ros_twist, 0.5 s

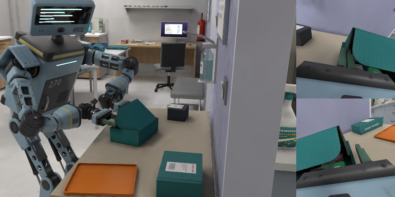R 550 -103 109, 99 -4 -11, -5 -100 -5, 58. L 548 110 107, 99 5 -12, 5 -100 4, 2. Base. Camera 1361 -1399 672, -43 86 -28, 89 45 1

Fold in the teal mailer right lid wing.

right_twist: {linear: {x: -0.055, y: -0.004, z: 0.010}, angular: {x: -0.03, y: 0.04, z: -0.02}}
right_gripper: {position: 0.058}
left_twist: {linear: {x: 0.000, y: 0.000, z: 0.000}, angular: {x: 0.00, y: 0.00, z: 0.00}}
left_gripper: {position: 0.000}
cmd_vel: {linear: {x: 0.000, y: 0.000}, angular: {z: 0.000}}
